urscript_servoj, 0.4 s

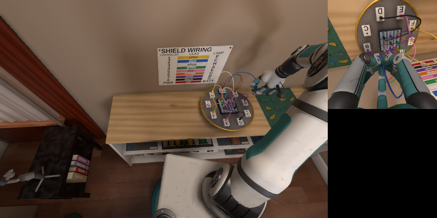R joints 28 30 93 15 58 -80, 591 -215 254, 10 20 -97, 70 68 21, 5, tips 0 -11 143, 10 -3 142, 6 8 142, -7 8 142, -10 -3 142. Torso joints 732. Base. Camera 11 197 864, 53 9 -85, 16 -99 0
servoj([0.4861, 0.5168, 1.6286, 0.2695, 1.0134, -1.4049])
rq_move(247)
set_thumb([0.000, -0.011, 0.143])
set_index([0.010, -0.003, 0.142])
set_middle([0.006, 0.008, 0.142])
set_ring([-0.007, 0.008, 0.142])
set_little([-0.010, -0.003, 0.142])
set_torso([0.732])
set_base([0.000, 0.000, 0.0000])

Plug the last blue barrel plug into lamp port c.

servoj([0.6530, 0.6864, 1.6155, 0.5213, 0.9735, -2.0827])
rq_move(240)
set_thumb([0.000, 0.007, 0.131])
set_index([-0.014, 0.005, 0.123])
set_middle([-0.010, -0.013, 0.122])
set_ring([0.010, -0.013, 0.122])
set_little([0.015, 0.005, 0.123])
